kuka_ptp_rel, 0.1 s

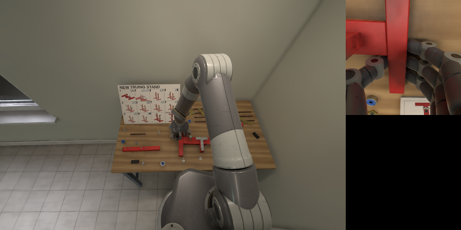R joints -22 59 9 109 -37 18 -46, 472 225 25, 0 -2 -100, -18 98 -2, 24, tips 0 -35 177, 30 13 176, 0 13 175, -30 14 175. Torso joints 974. Base. Camera 9 169 981, 54 12 -83, 22 -98 0

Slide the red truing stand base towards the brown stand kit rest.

PTP_REL {A1 0.18, A2 -0.01, A3 -0.01, A4 0.08, A5 -0.04, A6 -0.08, A7 -0.10}
GRIP(9.5)
